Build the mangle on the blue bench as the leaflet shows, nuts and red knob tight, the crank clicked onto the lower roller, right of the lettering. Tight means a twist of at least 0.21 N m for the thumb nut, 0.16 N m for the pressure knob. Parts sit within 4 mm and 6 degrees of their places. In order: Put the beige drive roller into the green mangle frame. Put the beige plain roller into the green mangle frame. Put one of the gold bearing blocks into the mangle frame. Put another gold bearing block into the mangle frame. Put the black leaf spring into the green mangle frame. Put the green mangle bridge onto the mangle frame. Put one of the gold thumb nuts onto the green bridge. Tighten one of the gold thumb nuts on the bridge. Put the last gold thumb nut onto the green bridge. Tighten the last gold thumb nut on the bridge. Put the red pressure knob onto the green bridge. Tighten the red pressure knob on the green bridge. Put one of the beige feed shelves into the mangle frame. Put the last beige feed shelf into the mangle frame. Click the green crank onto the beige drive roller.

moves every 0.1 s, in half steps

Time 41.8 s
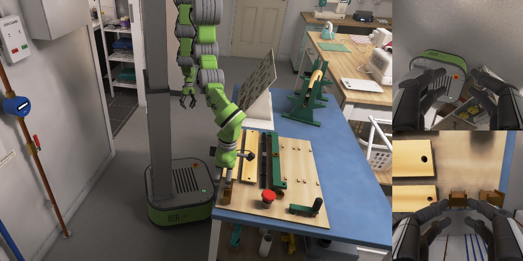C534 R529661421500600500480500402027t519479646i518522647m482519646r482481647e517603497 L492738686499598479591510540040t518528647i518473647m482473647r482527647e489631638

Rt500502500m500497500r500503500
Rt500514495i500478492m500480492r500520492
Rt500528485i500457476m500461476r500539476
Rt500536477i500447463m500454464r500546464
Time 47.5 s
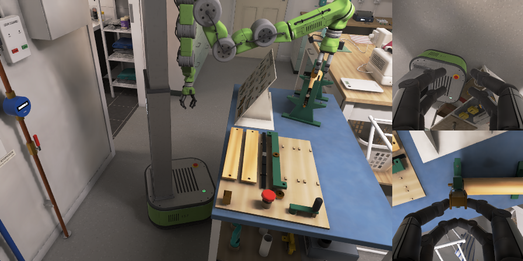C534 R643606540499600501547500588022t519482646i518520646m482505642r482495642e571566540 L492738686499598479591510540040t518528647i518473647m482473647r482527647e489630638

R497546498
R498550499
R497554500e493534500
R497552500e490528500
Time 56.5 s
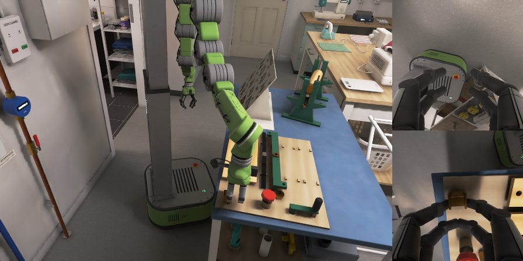C534 R537661404500600499521501598021t518482645i518519646m482504640r482495640e523591480 L492737686499598479591510540040t518528647i518473647m482473647r482527647e489630638

R504452505500498500500
R507444510500494500500t500536478i500449462m500466474r500534474
R521440522500488500500
R535444537502482501500
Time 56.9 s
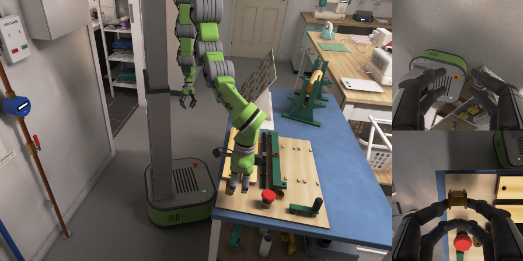C534 R540651406500600499517501599021t519482645i518519646m482504640r482495640e523589483 L492737686499598480591510540040t518528647i518473647m482473647r482527647e489630638

R551454553502474501500
R565462563500466500500
R572468571500462500500
R575468575502460501500
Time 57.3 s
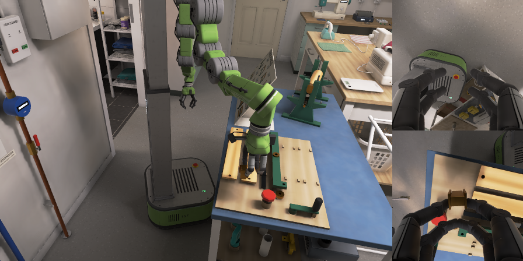C534 R552643418500600498494502600021t518482645i518519646m482504640r482495640e527589492 L492738686499598479591510540040t518528647i518473647m482473647r482527647e489630638

R573470576502460501500
R573470576503460500500
R573470576503460500500e520482541 Le500502500
R575470577502460501500
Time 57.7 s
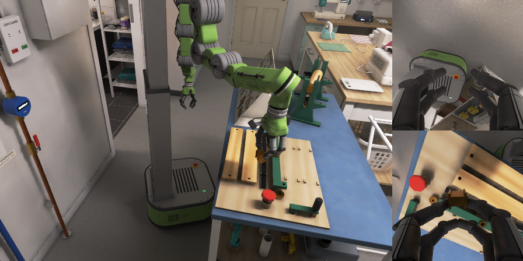C534 R568636434501600499466502594021t518482645i518519646m482504640r482495640e532587502 L492738686499598479591510540040t518528647i518473647m482473647r482527647e489630638

R572470578502460501500
R571468580503460500500
R568470580503460500500e519492533
R570470581500460500500e522500531
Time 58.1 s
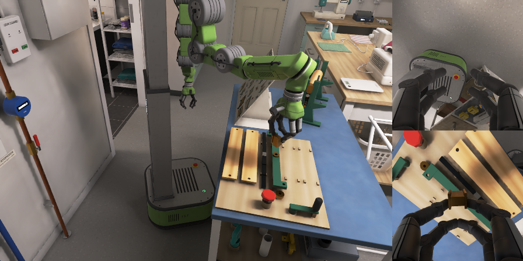C534 R583631450500600499441501581021t518482645i518519646m482504640r482495640e536584510 L492738686499598479591510540040t518528647i518473647m482473647r482527647e489630638

R568470580500460500500e525498527
R566470581503460500500e524494525
R566468581503460500500e525492523
R564468582500460500500
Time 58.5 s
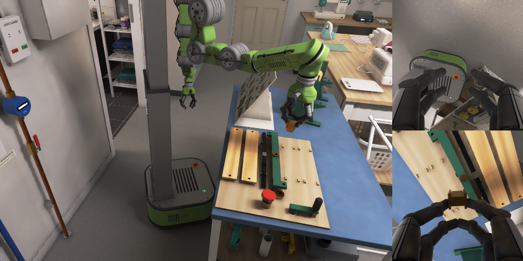C534 R597625467500600500420501560021t518482645i518519646m482504640r482495640e541584515 L492738686499598479591510540040t518528647i518473647m482473647r482527647e489631637

R563468584500460500500
R562470583501460498500e528488522 Le500498500
R560468584501460498500
R558470585501460498500
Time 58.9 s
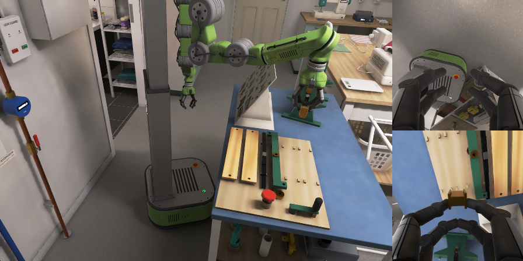C534 R611619485501600499406501534021t518482645i518519646m482504640r482495640e547580521 L492738686499598479591510540040t518528647i518473647m482473647r482527647e489631637

R557468586501460498500
R557468586500462500500
R554468587500462500500
R553470589501460498500
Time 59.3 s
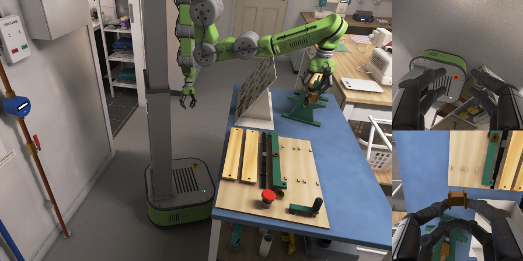C534 R623612503500600499400500506021t518482645i518519646m482504640r482495640e554574526 L492738686499598479591510540040t518528647i518473647m482473647r482527647e489631637

R553470589501460498500
R553468589501460498500
R550468589501460498500
R549468591501462498500
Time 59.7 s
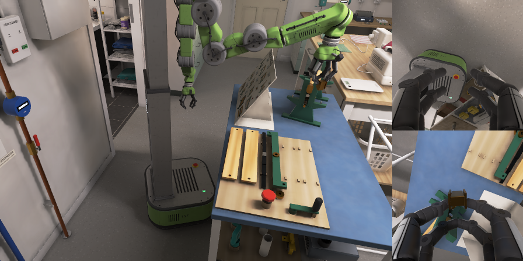C534 R635607522500600500403500477021t518482645i518519646m482504640r482495640e562568533 L492738686499598479591510540040t518528647i518473647m482473647r482527647e489631637

R548468592501462498500
R548470592501460498500
R548474592501460498500e547480541
R546480591500460497500t500535479i499449462e549484542
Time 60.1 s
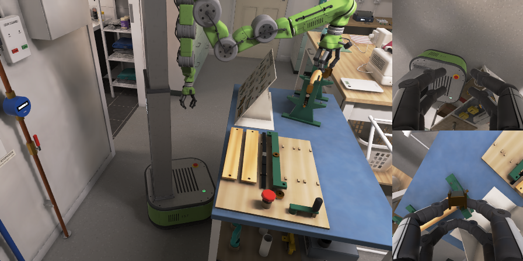C534 R645601541500600501413500450021t518482645i518519646m482504640r482495640e572562541 L492738686499598479591510540040t518528647i518473647m482473647r482527647e489631637

R546486594500460497500
R545490596501460498500
R545496596502460497500
R545498593502460497500
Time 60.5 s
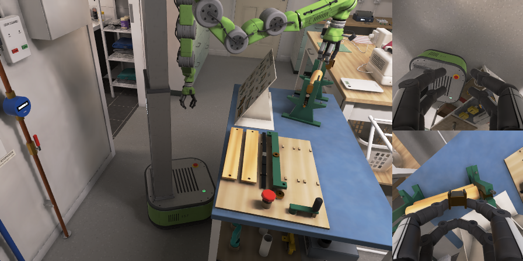C534 R655599562499600501432500427021t518482645i518519646m482504640r482495640e582556551 L492738686499598479591510540040t518528647i518473647m482473647r482527647e489631637

R539498584501466496500
R533496572501470496500
R523496551502478497500
R515496530502486497500
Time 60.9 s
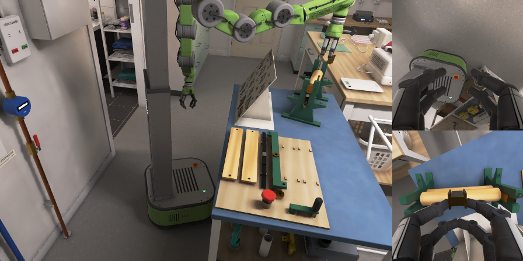C534 R663599578499600501450500414021t518482645i518519646m482504640r482495640e589550559 L492738687499598479591510540040t518528647i518473647m482473647r482527647e489631637

R507498510
hold
R498498496
hold
